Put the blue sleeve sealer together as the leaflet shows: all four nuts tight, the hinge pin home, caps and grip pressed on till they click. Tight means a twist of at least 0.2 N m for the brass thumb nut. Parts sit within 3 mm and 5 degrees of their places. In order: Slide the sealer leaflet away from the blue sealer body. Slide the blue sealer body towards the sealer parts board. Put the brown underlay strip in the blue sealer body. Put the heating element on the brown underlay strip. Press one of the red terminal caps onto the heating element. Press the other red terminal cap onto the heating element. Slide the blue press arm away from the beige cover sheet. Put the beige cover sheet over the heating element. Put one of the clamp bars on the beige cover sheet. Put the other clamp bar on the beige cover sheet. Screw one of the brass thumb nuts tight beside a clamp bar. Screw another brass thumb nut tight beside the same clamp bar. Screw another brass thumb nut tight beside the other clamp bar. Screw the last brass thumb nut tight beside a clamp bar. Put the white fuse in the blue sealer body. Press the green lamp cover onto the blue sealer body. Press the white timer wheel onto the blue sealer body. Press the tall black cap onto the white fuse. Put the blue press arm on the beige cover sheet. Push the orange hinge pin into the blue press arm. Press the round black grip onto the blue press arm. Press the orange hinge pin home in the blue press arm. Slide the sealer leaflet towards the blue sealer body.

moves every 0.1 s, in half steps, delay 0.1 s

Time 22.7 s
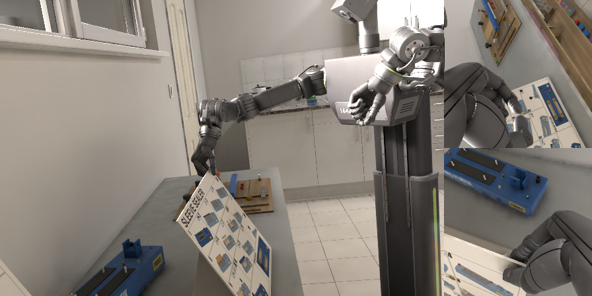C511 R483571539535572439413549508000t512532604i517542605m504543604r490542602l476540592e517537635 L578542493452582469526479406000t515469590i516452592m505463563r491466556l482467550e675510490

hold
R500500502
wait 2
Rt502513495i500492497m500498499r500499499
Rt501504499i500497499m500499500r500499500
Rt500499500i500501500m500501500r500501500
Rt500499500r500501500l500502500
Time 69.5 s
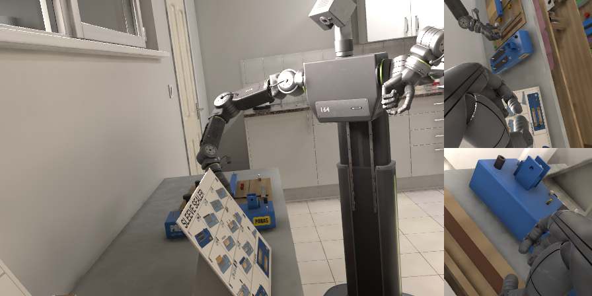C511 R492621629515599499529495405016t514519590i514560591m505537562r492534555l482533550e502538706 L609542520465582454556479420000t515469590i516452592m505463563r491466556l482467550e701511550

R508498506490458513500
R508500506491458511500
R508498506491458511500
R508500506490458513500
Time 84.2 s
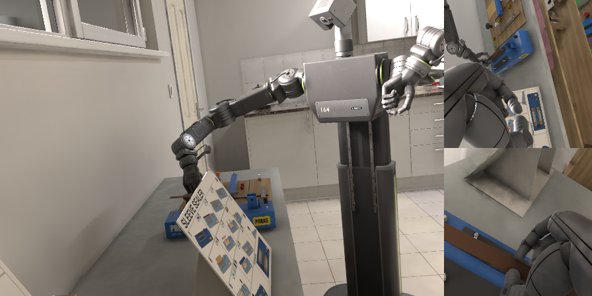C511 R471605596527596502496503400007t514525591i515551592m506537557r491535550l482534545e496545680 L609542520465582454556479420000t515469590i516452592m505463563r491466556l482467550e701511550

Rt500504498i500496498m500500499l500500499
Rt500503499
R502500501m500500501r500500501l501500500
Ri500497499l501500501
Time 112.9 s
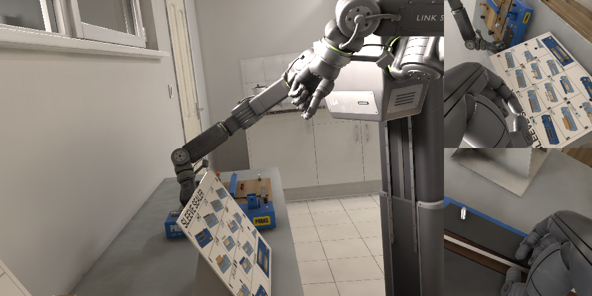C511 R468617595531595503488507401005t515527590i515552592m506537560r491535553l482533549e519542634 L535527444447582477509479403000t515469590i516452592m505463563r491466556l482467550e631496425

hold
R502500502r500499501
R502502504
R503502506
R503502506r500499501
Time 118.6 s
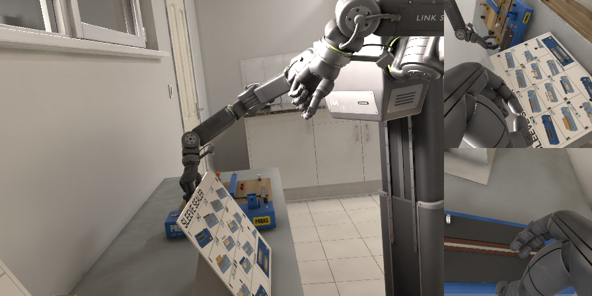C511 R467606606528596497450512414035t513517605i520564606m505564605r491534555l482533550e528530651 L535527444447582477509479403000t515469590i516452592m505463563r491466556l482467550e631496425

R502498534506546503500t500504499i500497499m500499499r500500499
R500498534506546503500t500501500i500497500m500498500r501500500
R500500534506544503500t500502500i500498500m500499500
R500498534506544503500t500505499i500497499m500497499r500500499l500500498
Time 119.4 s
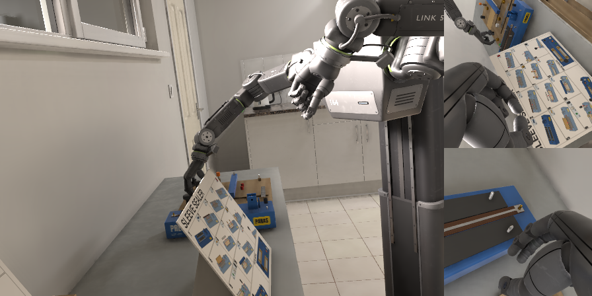C511 R466606618521597491412515454025t513521604i520558605m505559605r491534555l482533550e534519659 L535527444447582477509479403000t515469590i516452592m505463563r491466556l482467550e631496425

R499498532506546503500
R501500532506546503500
R499498532506546503500
R501498532507546505500
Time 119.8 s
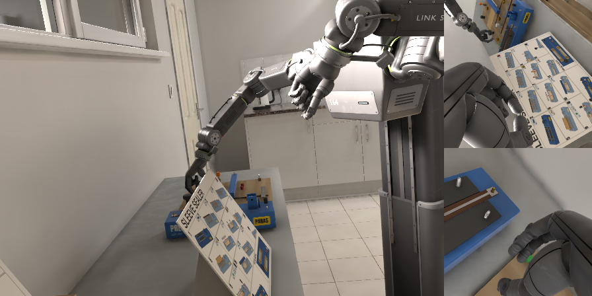C511 R466606623517598490403515481027t513520604i520559605m505559605r492534556l482533550e535516661 L535527444447582477509479403000t515469590i516452592m505463563r491466556l482467550e631496425

R499498532507546505500
R499498532508546503500
R499498532508546503500
R499498532506546503500
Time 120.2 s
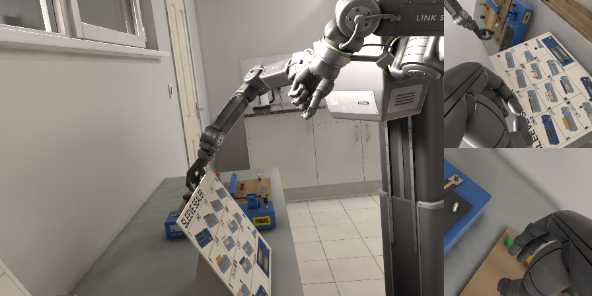C511 R466606629512599490401513508027t513520604i520559605m505559605r492534556l482533550e536514661 L535527444447582477509479403000t515469590i516452592m505463563r491466556l482467550e631496425

R501498532507546505500
R500498534506546503500
R501498532508546503500
R499498532508546503500
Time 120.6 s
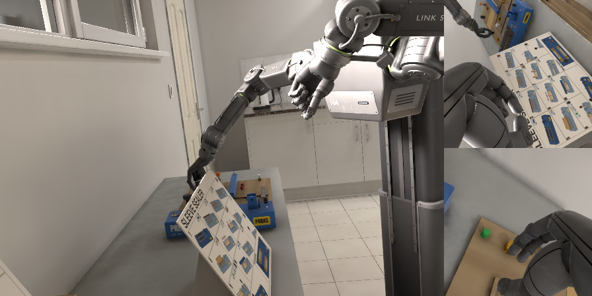C511 R465606635507599491407510535027t513520604i520559605m505559605r492534556l482533550e536514661 L535527444447582477509479403000t515469590i516452592m505463563r491466556l482467550e631496425

R499498532508546503500
R499498532508546503500
R501500532508546503500
R501500530506544503500
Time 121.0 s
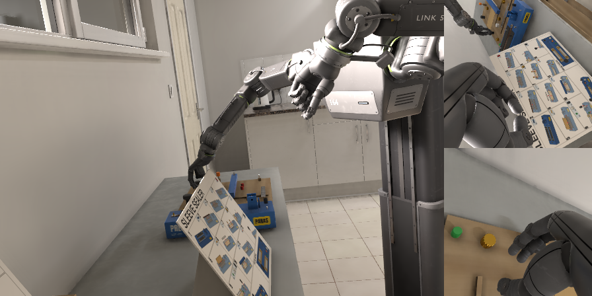C511 R465605640504600494420506560027t513520604i520559605m505559605r492534556l482533550e535516661 L535527444447582477509479403000t515469590i516452592m505463563r491466556l482467550e631496425

R501500530506544503500
R501502528506542503500
R501508526506538503500e487520487
R500520518506526501500
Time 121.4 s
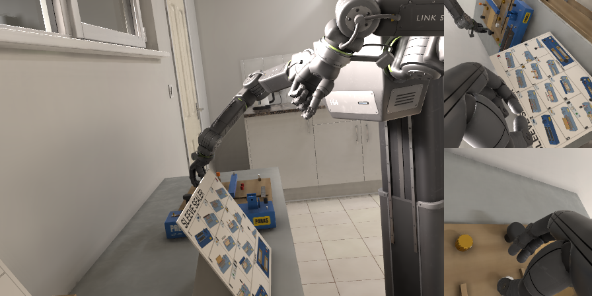C511 R464606646501600497439503579027t513520604i520559605m505559605r492534556l482533550e534519659 L535527444447582477509479403000t515469590i516452592m505463563r491466556l482467550e631496425

R501530510504516502500
R503526506
hold
hold
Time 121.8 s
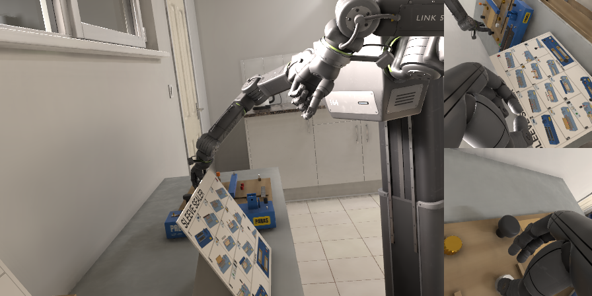C511 R464610648500600500450500586027t513520604i520559605m505559605r492534556l482533550e532523657 L535527444447582477509479403000t515469590i516452592m505463563r491466556l482467550e631496425

hold
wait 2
R500498498
hold
hold
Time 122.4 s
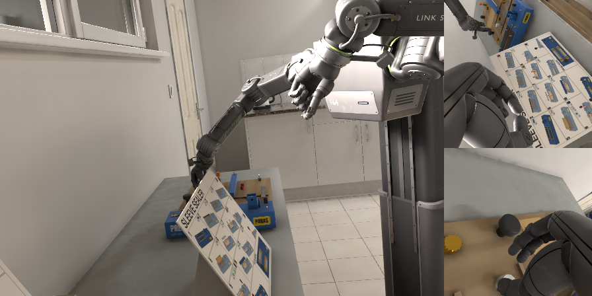C511 R464610648500600500450500586027t513520604i520559605m505559605r492534556l482533550e532524657 L535527444447582477509479403000t515469590i516452592m505463563r491466556l482467550e631496425

hold
B500500499
B499498491
B498494476
R502500502 B496489458
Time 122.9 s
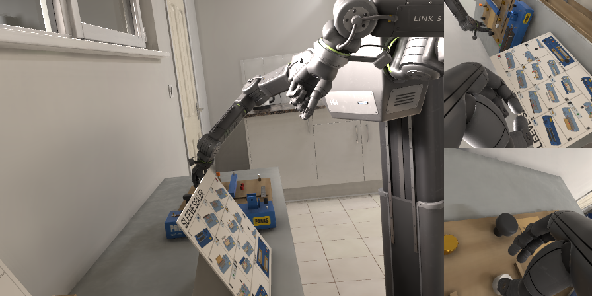C511 R466610651500600500451499587027t513520604i520559605m505559605r492534556l482533550e533524658 L534527445447582478508479402000t515469590i516452592m505463563r491466556l482467550e630496425

B494486443
B493484434
B493483431
B493483433
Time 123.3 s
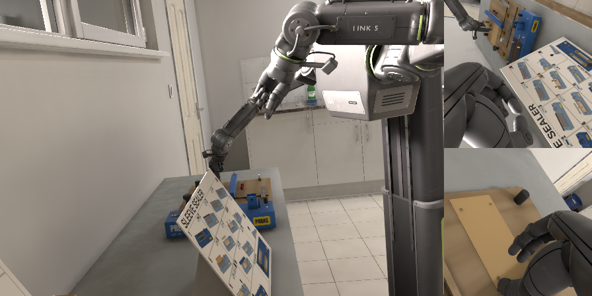C511 R483611681500600500466500594027t513520604i520559605m505559605r492534556l482533550e549524674 L516527467444582487492479403000t515469590i516452592m505463563r491466556l482467550e610496430

B494485439
B495488451
B497492467
hold
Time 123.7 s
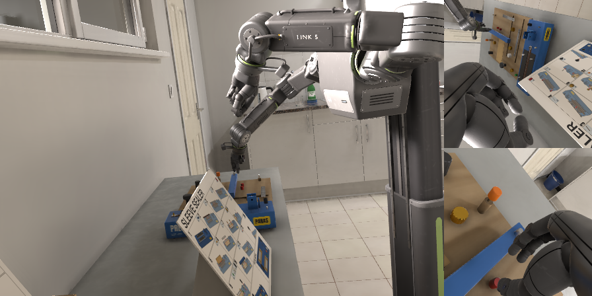C511 R505611706500600500482500598027t513520604i520559605m505559605r492534556l482533550e570524690 L503527490443582496476479405000t515469590i516452592m505463563r491466556l482467550e588496439

hold
hold
hold
hold
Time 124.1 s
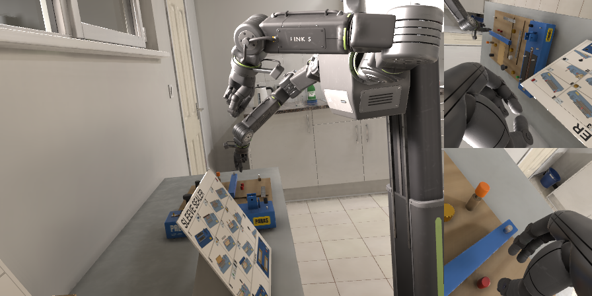C511 R506610707500600500483500599027t513520604i520559605m505559605r492534556l482533550e573524692 L502527491443582497475479405000t515469590i516452592m505463563r491466556l482467550e585496440

hold
hold
hold
hold
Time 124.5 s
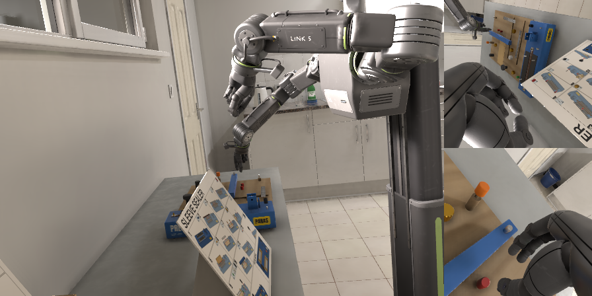C511 R507611708500600500483500599027t513520604i520559605m505559605r492534556l482533550e573524692 L502527492443582497475479405000t515469590i516452592m505463563r491466556l482467550e585496440

R504508498
R504518498
R504526498
R504524498
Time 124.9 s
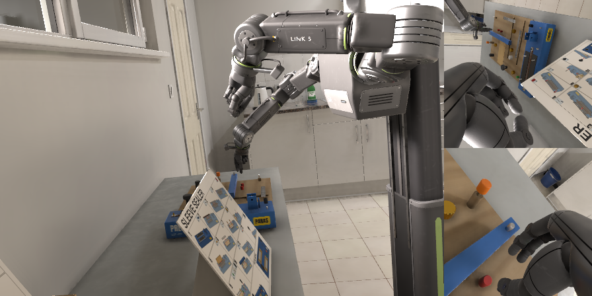C511 R507613707500600500483500598027t513520604i520559605m505559605r492534556l482533550e573525692 L502527491443582497475479405000t515469590i516452592m505463563r491466556l482467550e585496440

R504516498
hold
hold
hold
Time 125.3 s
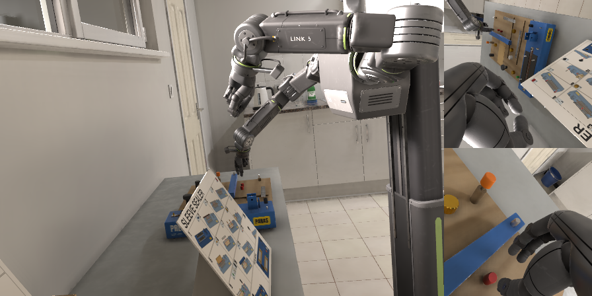C511 R507615707500600500483500598027t513520604i520559605m505559605r492534556l482533550e572527691 L502527491443582497475479405000t515469590i516452592m505463563r491466556l482467550e585496440

R503514501
R504530503
R505550502
R505558502t500502500i500497500m500497500
R505552502500500500500t500505500i500495500m500495500
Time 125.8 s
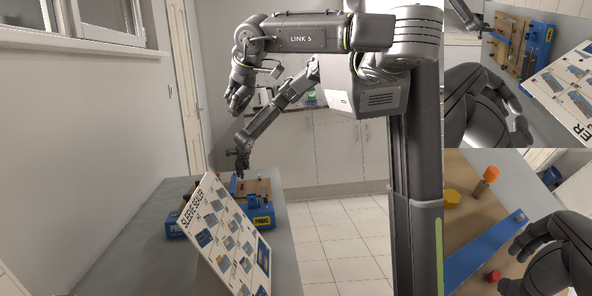C511 R507620708500600500483500599027t513520604i520559605m505559605r492534556l482533550e571530690 L502527491443582497475479405000t515469590i516452592m505463563r491466556l482467550e585496440

R504540500m500495500
R504522498t500504500i500495500m500495500
Rt500503500i500495500m500495500
Rt500503500i500495500m500495500
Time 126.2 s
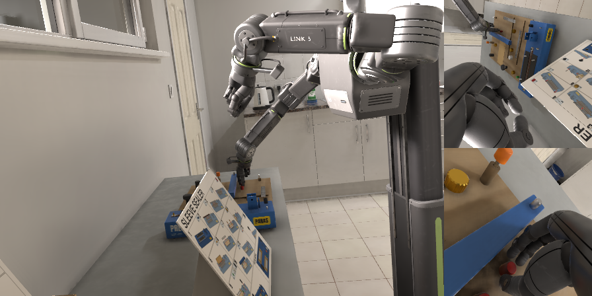C511 R508628708500600500483500599017t513524604i520554605m505554605r492534556l482533550e570535688 L502527491443582497475479405000t515469590i516452592m505463563r491466556l482467550e585496440

Rt500504500i500495500m500495500
Rt500504500i500495500m500495500
Rt500499500i500499500m500494500
Rt500502499i500498499m500499499
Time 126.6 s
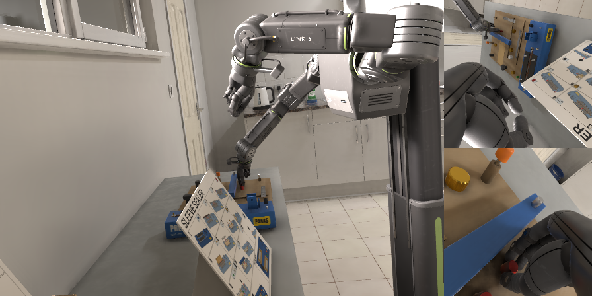C511 R508628708500600500483500599010t513526605i520550606m505548606r492534556l482533550e570535688 L502527491443582497475479405000t515469590i516452592m505463563r491466556l482467550e585496440

Rt500507498i499496498m500498498r500500499l500500499
Rt500509498r500500497l500500498
R500496500t500507498i500497499
R500482500l501500498
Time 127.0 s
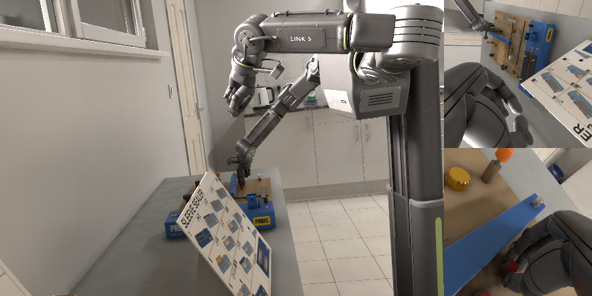C511 R508628708500600500483500599008t513527604i520548605m505547605r492534555l482533549e570535688 L502527491443582497475479405000t515469590i516452592m505463563r491466556l482467550e585496440

R502462499r500500498l501500498
R503434496500498500500i499497499
R502410490500494500500t501506499r500501498l500501498
R499400462500484500500i499496499m500497499
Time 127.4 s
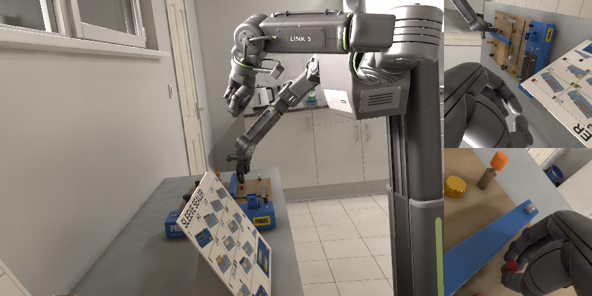C511 R507623708500600500483500598008t512527604i521548605m505547605r492534552l483533547e571532689 L502527491443582497475479405000t515469590i516452592m505463563r491466556l482467550e585496440

R496406433499474498500t501507498r500501498
R495434404499464498500l500501498
R491462388499456498500t501508498r500501498
R491486379498452501500t501507498
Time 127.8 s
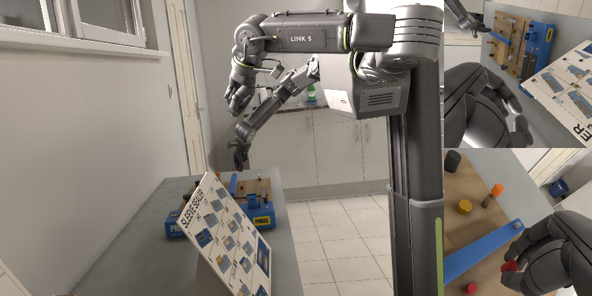C511 R507607699500600501470500595008t513528604i520549606m505547605r492535550l482534545e575521693 L502527491443582497475479405000t515469590i516452592m505463563r491466556l482467550e585496440

R490496377498452501500
R490500377498452501500
R490500377498452501500
R491498379500452500500
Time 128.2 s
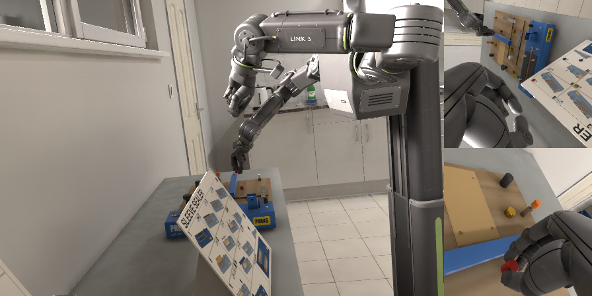C511 R505606678500600500444500583008t513528604i520549606m505547605r492535549l482535544e574523693 L502527491443582497475479405000t515469590i516452592m505463563r491466556l482467550e585496440

R493498378500452500500e477532485
R493500378500452500500
R491500379498452501500
R491500379497452499500
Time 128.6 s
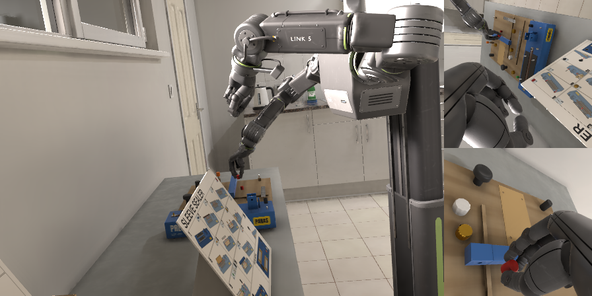C511 R503605657500600501423499564008t513528604i520549606m505547605r492535549l482535544e570529690 L502527491443582497475479405000t515469590i516452592m505463563r491466556l482467550e585496440

R491498379497452499500
R491498379498452501500
R492500381500452500500
R492500381500452500500e458540461
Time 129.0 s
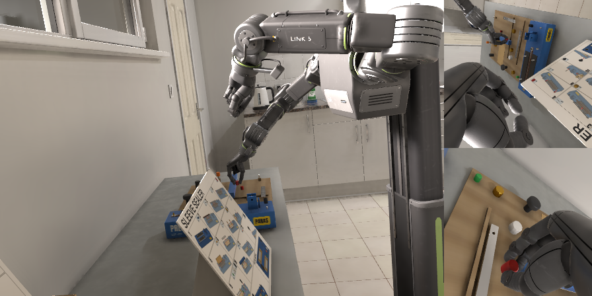C511 R501606636500600500408500539008t513528604i520549606m505547605r492535549l482535544e565537685 L502527491443582497475479405000t515469590i516452592m505463563r491466556l482467550e585496440

R492500381498452501500e453536456
R492498381498452501500
R492498381498452501500
R493498387500456500500
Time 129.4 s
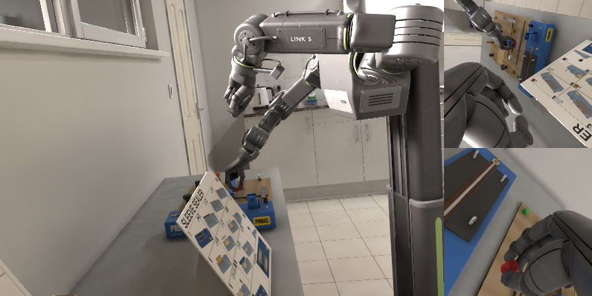C511 R500606615500600501401500511008t513528604i520549606m505547605r492535549l482535544e558544678 L502527491443582497475479405000t515469590i516452592m505463563r491466556l482467550e585496440

R494500398498460501500
R496508426498470501500
R498516452498480501500
R500516478
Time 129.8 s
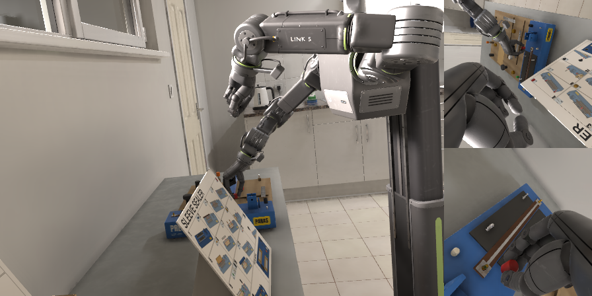C511 R498606597500600501401500487008t513528604i520549606m505547605r492535549l482535544e551549669 L502527491443582497475479405000t515469590i516452592m505463563r491466556l482467550e585496440

Rt502507498i498495498
hold
hold
hold
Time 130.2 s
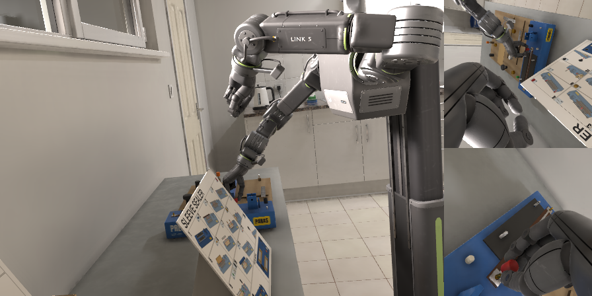C511 R498608594500600500402500483008t514528604i520549605m505547605r492535549l482535544e551551667 L502527491443582497475479405000t515469590i516452592m505463563r491466556l482467550e585496440

hold
hold
R503500505
hold
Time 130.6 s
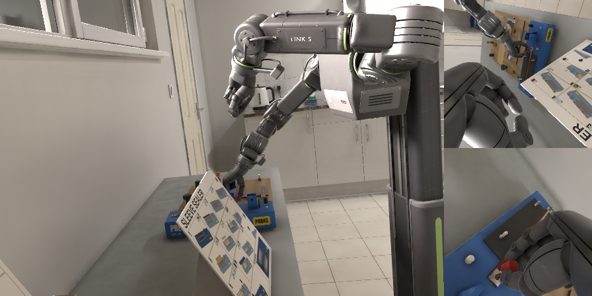C511 R498608594500600500401500483008t514528604i519549605m505547605r492535549l482535544e551551667 L502527491443582497475479405000t515469590i516452592m505463563r491466556l482467550e585496440

hold
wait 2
R503502501
R503510501t500507498
R504516503
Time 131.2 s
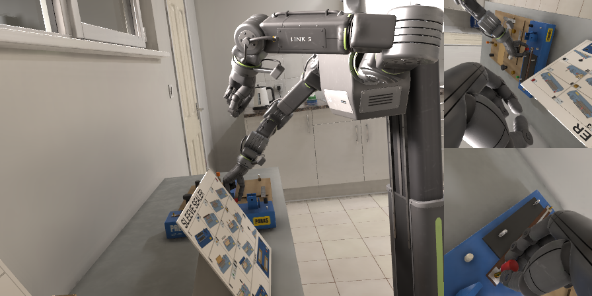C511 R498608594500600500401500483008t514528604i519549605m505547605r492535549l482535544e551551667 L502527491443582497475479405000t515469590i516452592m505463563r491466556l482467550e585496440

R502518504
R501514502
R501510502
R502506499
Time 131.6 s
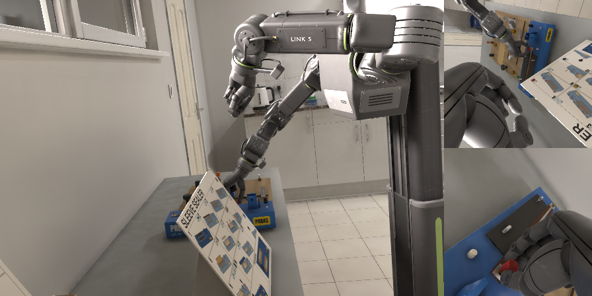C511 R498611594500600500401500483008t514528604i519549605m505547605r492535549l482535544e552552667 L502527491443582497475479405000t515469590i516452592m505463563r491466556l482467550e585496440

R503506501
R503506501
R504506503
hold
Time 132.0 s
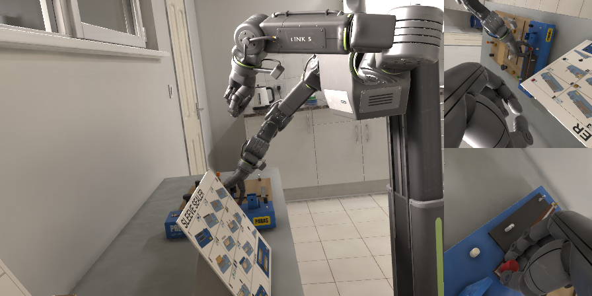C511 R498613594500600500401500483008t513528604i519549605m505547605r492535549l482535544e552552667 L502527491443582497475479405000t515469590i516452592m505463563r491466556l482467550e585496440

R501502502
R501502502t499507498i500495499
R501504502
R503504501
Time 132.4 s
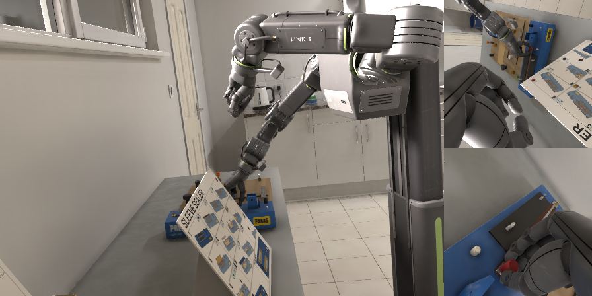C511 R498613594500600500401500483008t513528604i520549605m505547605r492535549l482535544e552553666 L502527491443582497475479405000t515469590i516452592m505463563r491466556l482467550e585496440

R503504501
hold
hold
R501502502
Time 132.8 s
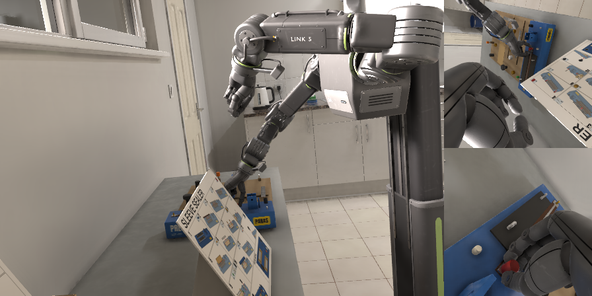C511 R498614594500600500401500483007t512528604i520548606m505547605r492535549l482535544e552553666 L502527491443582497475479405000t515469590i516452592m505463563r491466556l482467550e585496440

hold
hold
Rt501503499i499498499m500499499
Rt500501500i500501500m500500501
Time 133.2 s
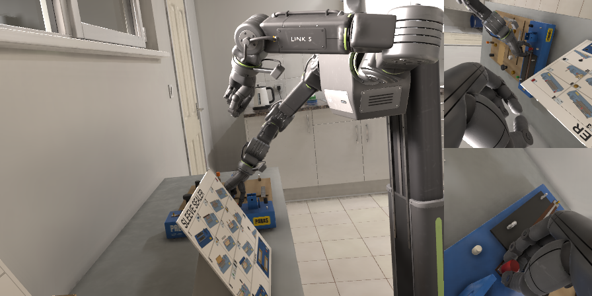C511 R498614594500600500401500483007t512528604i520548606m505547605r492535549l482535544e552553666 L502527491443582497475479405000t515469590i516452592m505463563r491466556l482467550e585496440

Rt500499500m500501500
Rt500499500i500502500m500502500
Rt500498500i500502500m500503500
Rt500497500i500503500m500503500
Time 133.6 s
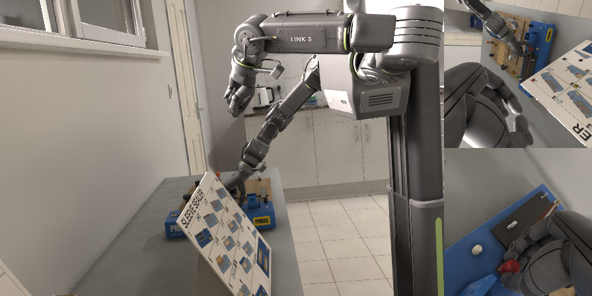C511 R498614594500600500401500483010t512526604i520549606m505548605r492535549l482535544e552553666 L502527491443582497475479405000t515469590i516452592m505463563r491466556l482467550e585496440

hold
Rt500499500i500503500m500503500r500499502l500499502
Rt501501500m500503500r500498503l500498503
Rr500499505l501498503
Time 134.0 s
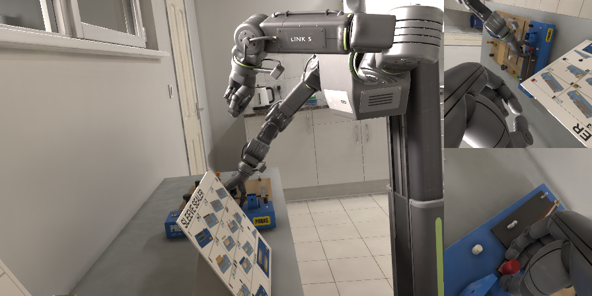C511 R498614594500600500401500483016t512524604i520553606m505552605r492535549l482534545e552553666 L502527491443582497475479405000t515469590i516452592m505463563r491466556l482467550e585496440

Rl501499502
R503498501
R503494501r500500502l500500501
R503486501l500500502
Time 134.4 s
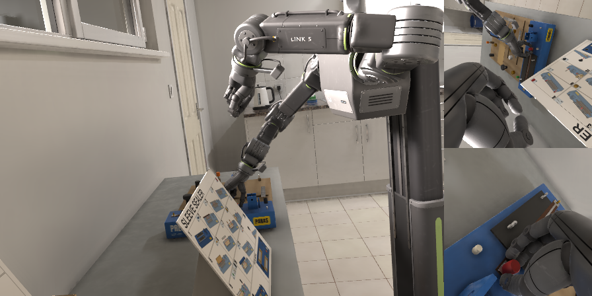C511 R498614594500600500401500483016t513525604i520554606m505554605r492534554l483532548e552553666 L502527491443582497475479405000t515469590i516452592m505463563r491466556l482467550e585496440

R503480501
R503478501r500500501
R503482501l500500501
R503488501
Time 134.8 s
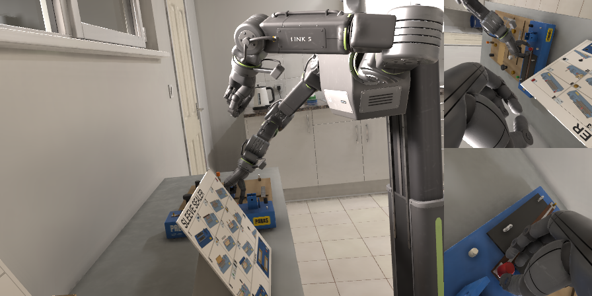C511 R498611594500600500401500483016t513525604i520554606m505554605r492534555l482532549e552552667 L502527491443582497475479405000t515469590i516452592m505463563r491466556l482467550e585496440

hold
hold
Rt500504500i500494500m500495500
hold
Rt500504500i500493500m500495500
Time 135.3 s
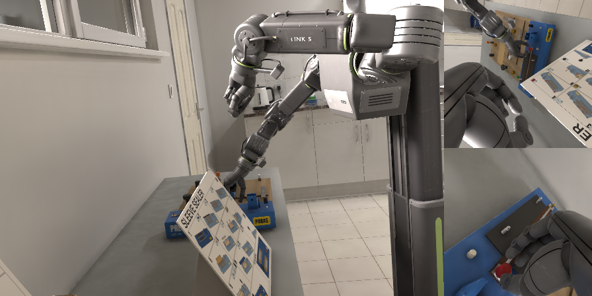C511 R498610594500600500401500483015t513525604i520553606m505553605r492534555l482532550e552552667 L502527491443582497475479405000t515469590i516452592m505463563r491466556l482467550e585496440

Rt500504500i499493500m500494500
Rt500504500i499493500m500495500
Rt500504500m500494500
Rt500504500i500497499
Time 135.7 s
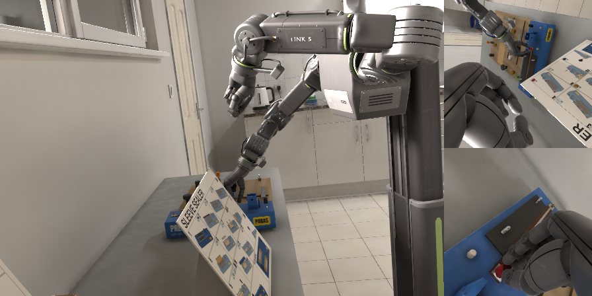C511 R498610594500600500401500483002t513531604i520545606m505546606r492534555l482532550e552552667 L502527491443582497475479405000t515469590i516452592m505463563r491466556l482467550e585496440

Rt500504500
Rt500504500
Rt500505498i500499499m500497498
Rr500500498l500501499
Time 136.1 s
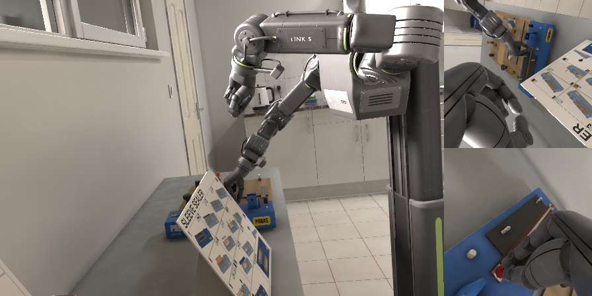C511 R498610594500600500401500483000t513533605i520541605m505542606r492534555l482532550e552552667 L502527491443582497475479405000t515469590i516452592m505463563r491466556l482467550e585496440

Rt500504499m500498499l500501498
Rt501505499r500500498
Rr500500498l500500498
Rm499498499
Rt501504498
hold
Rt501505498
R500498500
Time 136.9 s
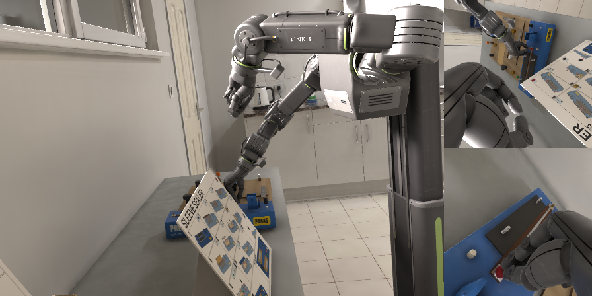C511 R498610594500600500401500483000t512533604i519539605m505541605r492534552l482533547e552552667 L502527491443582497475479405000t515469590i516452592m505463563r491466556l482467550e585496440

R501488502r499501499
R503478501l500501499
R503478501
Rr500500499
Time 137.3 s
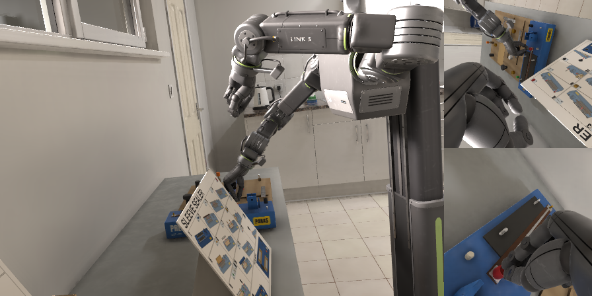C511 R498608594500600500401500483000t512533604i519539605m505541605r491535551l482534547e552551668 L502527491443582497475479405000t515469590i516452592m505463563r491466556l482467550e585496440

Rl501500500
hold
hold
R503492510500504500500
R503488523500508500500
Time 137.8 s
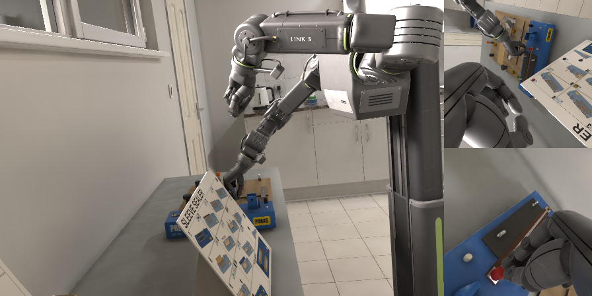C511 R498607594500600500401500483000t512533604i519539605m505541605r491535551l482534546e551551668 L502527491443582497475479405000t515469590i516452592m505463563r491466556l482467550e585496440

R504488545500518500500t501501499i501505501m500503500r500500501l500500501
R507494564500526500500t501493501i501513502m501512501r500500502l500499502
R510498582500536500500t500487500i501517501m500517501r500500503l500499503
R509500594500542500500t500487500i501517500m500515500e531474540
